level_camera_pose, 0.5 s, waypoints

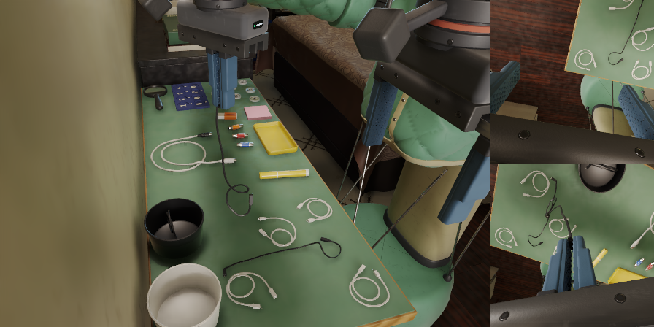R -27 205 433, 0 100 0, -78 0 63, 5. L 160 191 258, 0 100 0, -26 0 97, 110. Camera 514, 1 59 81, 100 -1 0
R493551358500600500422500563005 L540548314500600500474500597110

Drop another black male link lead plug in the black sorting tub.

R470551363500600501424499564000
